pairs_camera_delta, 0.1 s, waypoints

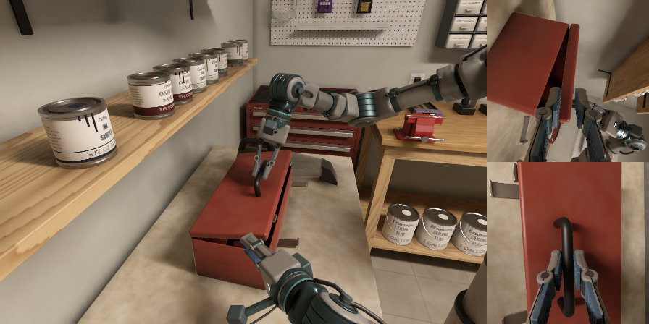R 45 26 726, -28 94 18, -94 -30 14, 13. L 15 165 550, -44 -22 87, -26 -90 -36, 18. Camera 570, -2 -88 -48

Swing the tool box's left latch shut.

R: position x=+10 y=+14 z=+4 rotation rx=-0.3 ry=-0.3 rz=+0.0 grip=-13 | L: position x=+73 y=+28 z=-9 rotation rx=-8.9 ry=-0.7 rz=-1.1 grip=-18
